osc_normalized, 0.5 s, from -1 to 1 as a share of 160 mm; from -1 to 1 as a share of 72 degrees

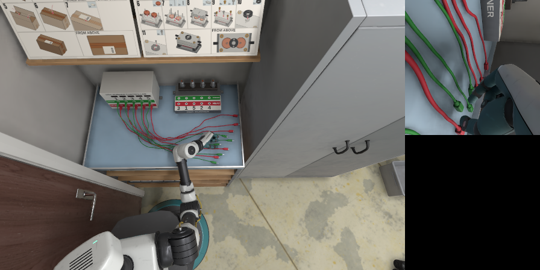R 460 -411 927, -25 -70 -67, 94 -33 0, 10, tips 15 29 124, 15 65 125, 7 43 74, -10 40 66, -21 39 60. Base. Camera 99 -282 2094, 34 -5 -94, -19 -98 -1

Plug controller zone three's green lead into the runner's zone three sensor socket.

[0.000, 0.003, -0.063, 0.000, 0.000, 0.000, 0.79, 0.006, 0.001, -0.001, 0.000, 0.000, 0.000, 0.000, 0.000, 0.000, 0.000, 0.000, 0.000, 0.000, 0.000, 0.000, 0.000, 0.000, 0.000]
